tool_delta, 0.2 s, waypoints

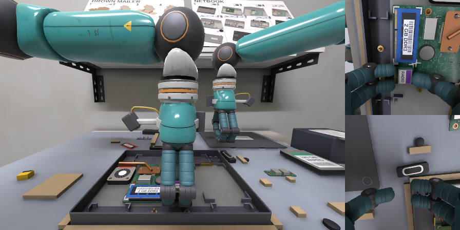R 145 123 334, 0 100 0, -5 0 -100, 20, tips 0 -19 130, 12 18 131, -12 18 131. L 6 151 178, -1 100 0, 1 0 100, 20, tips 0 20 130, 12 -17 131, -12 -16 131. Base. Head 0 8. Camera 978, 0 14 99, 100 0 0

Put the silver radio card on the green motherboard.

R500500500500500500501t500500500i500500500m500500500 L499500502499500499496t500498499i500501500m500502499 B500500500
